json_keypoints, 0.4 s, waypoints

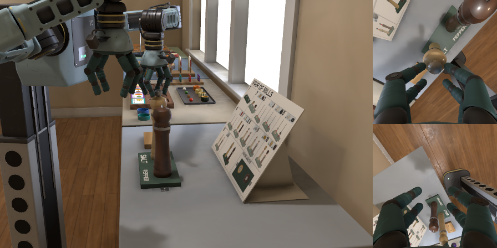R 314 -361 342, 0 0 -100, -98 21 0, 48, tips 18 -32 131, 19 32 131, -19 32 131, -19 -32 131. L 330 25 249, 0 0 -100, -63 -78 0, 33, tips 19 25 131, 19 -24 131, -19 -24 131, -19 24 131. Base. Camera 572 -1211 542, -10 95 -31, 99 11 1
{"right": {"points": [313.7, -361.3, 461.9, 346.9, -368.3, 341.9, 280.4, -353.7, 342.0], "thumb": [18.3, -31.8, 131.0], "index": [18.6, 32.5, 131.4], "middle": [-18.6, 32.3, 131.4], "ring": [-18.6, -32.3, 131.3]}, "left": {"points": [330.0, 25.3, 368.8, 313.3, 4.8, 248.8, 346.5, 45.8, 248.7], "thumb": [18.7, 24.5, 130.8], "index": [18.6, -24.4, 131.3], "middle": [-18.6, -24.0, 130.8], "ring": [-18.6, 23.5, 131.0]}, "base": [0.0, 0.0, 0.000]}

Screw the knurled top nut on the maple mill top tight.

{"right": {"points": [313.6, -361.4, 461.8, 346.7, -368.4, 341.8, 280.3, -353.9, 341.9], "thumb": [18.2, -31.8, 131.1], "index": [18.6, 32.4, 131.4], "middle": [-18.6, 32.2, 131.5], "ring": [-18.6, -32.2, 131.3]}, "left": {"points": [327.4, 6.0, 369.2, 338.0, -17.8, 249.2, 316.5, 30.0, 249.2], "thumb": [18.7, 24.3, 130.8], "index": [18.6, -24.1, 131.2], "middle": [-18.6, -24.1, 130.8], "ring": [-18.6, 23.8, 131.1]}, "base": [0.0, -0.1, 0.000]}
